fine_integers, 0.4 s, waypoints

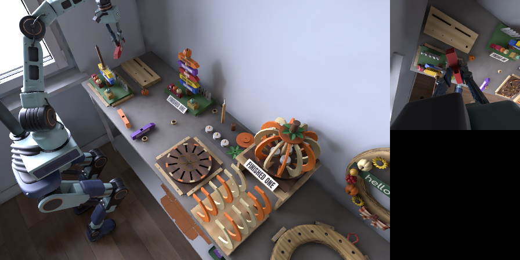R 548 242 272, 5 -11 -99, 65 -75 12, 21. Base. Camera 95 -972 1053, 39 49 -78, 77 -63 -1
54819,24173,27233,28251,10585,159,2128,0,0,0

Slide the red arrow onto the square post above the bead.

49899,26339,30696,24853,16207,-1215,1195,1,11,0
